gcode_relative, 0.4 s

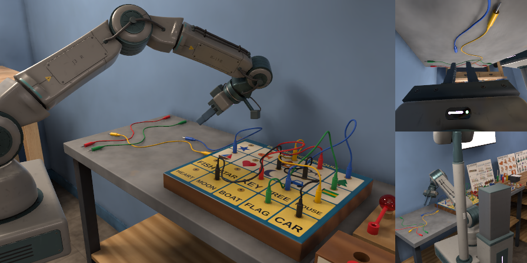R 617 75 906, -40 60 -69, -83 -56 0, 24. Base. Camera 96 -759 1222, 48 81 -34, 86 -51 0

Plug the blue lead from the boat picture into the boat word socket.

G91 G1 X4.2 Y18.9 Z-25.1 A6.3 B4.2 C-0.9 S23.6
